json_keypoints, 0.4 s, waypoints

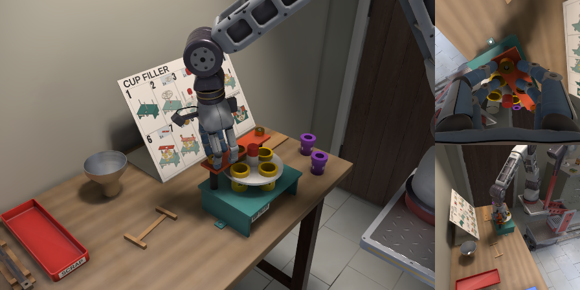R 715 311 167, -5 -12 -99, 89 -45 0, 32, tips 18 -24 147, 18 24 147, -18 22 146, -18 -22 146. Base. Camera 236 836 657, 57 -61 -55, -74 -68 -1
{"arm": {"points": [721.3, 325.1, 286.2, 691.5, 322.7, 167.1, 737.9, 299.3, 167.3], "thumb": [18.1, -24.0, 146.8], "index": [18.4, 24.0, 146.6], "middle": [-18.4, 22.2, 146.2], "ring": [-18.4, -22.3, 146.2]}, "base": [0.0, 0.0, 0.000]}

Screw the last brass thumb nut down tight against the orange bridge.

{"arm": {"points": [725.6, 320.5, 286.3, 708.1, 298.7, 166.7, 754.2, 322.1, 166.9], "thumb": [18.1, -23.8, 146.8], "index": [18.4, 23.7, 146.6], "middle": [-18.4, 23.5, 146.8], "ring": [-18.4, -23.5, 146.2]}, "base": [0.1, 0.0, 0.000]}
